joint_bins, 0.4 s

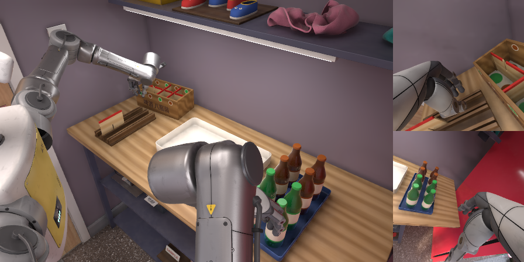R joints 55 77 -15 125 -101 100 -127, 482 -276 1215, 0 0 -100, 100 0 0, 104, tips 9 -10 133, 25 112 135, 7 113 135, -11 113 131. L joints 54 95 -78 99 70 -96 146, 458 722 999, -2 8 -100, 57 -82 -7, 18, tips 16 -33 134, 26 -68 135, 7 -68 135, -11 -43 71. Torso joints 768. Base. Camera 302 -557 1694, 26 76 -60, 94 -34 -2

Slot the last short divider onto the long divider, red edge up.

128 128 128 128 128 128 128 255 128 128 128 128 128 128 128 128 128 128 128 128 108 169 126 201 127 142 160 46 128 128 128 128 128 128 128 128 128 128 128 128 128 128 128 128
